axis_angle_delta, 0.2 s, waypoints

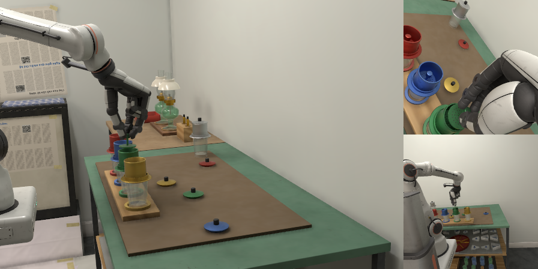R 470 -57 993, -1 0 -100, 85 53 -1, 2, tips 20 54 176, 34 76 178, 8 78 178, -14 61 80, -31 60 72. Base. Camera 307 -1441 1270, 26 94 -21, 96 -28 -3

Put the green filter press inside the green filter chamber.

position: 0.1 0.0 -0.5; rotation: -0.56 0.21 0.80 0.1; gripper: 0.0; thumb: 0.0 0.7 -0.2; index: -0.1 -0.4 -0.2; middle: 0.0 -0.3 -0.1; ring: 0.0 0.0 0.0; little: 0.1 0.0 0.1
base: 0.0 0.0 0.0
